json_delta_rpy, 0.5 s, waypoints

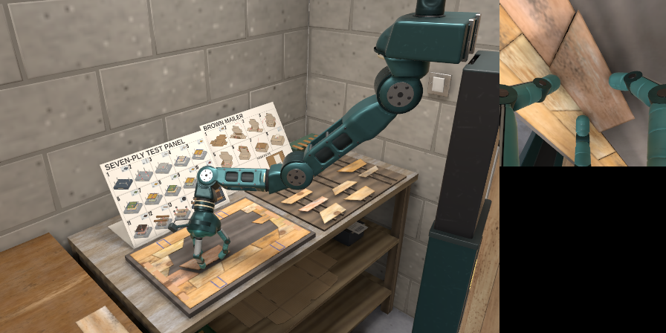R 516 268 48, -5 2 -100, 25 -97 -3, 63, tips 0 -38 152, 37 21 152, -34 19 152. Base. Camera -193 1074 867, 50 -75 -44, -84 -55 -3

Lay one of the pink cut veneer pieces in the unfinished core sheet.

{"arm": {"position": {"x": 0.4, "y": -0.2, "z": -9.0}, "rotation": {"roll": 0.0, "pitch": 0.0, "yaw": -0.5}, "grip": 0.33, "thumb": {"thumb_x": 0.0, "thumb_y": -1.0, "thumb_z": 0.0}, "index": {"index_x": -4.0, "index_y": -2.0, "index_z": 0.0}, "middle": {"middle_x": 1.0, "middle_y": 0.0, "middle_z": 0.0}}}
